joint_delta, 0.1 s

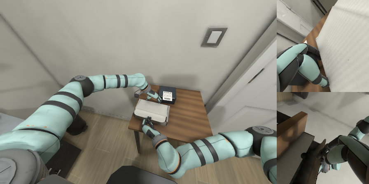R joints 71 31 -99 128 -1 -92 57, 393 51 896, 93 4 -36, 2 99 17, 0, tips 12 53 96, 18 39 103, 2 41 104. L joints 82 42 -83 73 131 -53 -38, 554 60 842, 0 0 -100, -9 100 0, 59, tips 2 -4 103, 15 -75 105, 3 -75 105. Torso joints 226. Base. Camera 151 25 1353, 67 23 -71, 28 -96 -4

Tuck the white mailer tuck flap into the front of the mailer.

R520512506463519557514500t504509494i498485491m503490494 L498506495518489514508502t520502501i505500500m500499500 B500500500
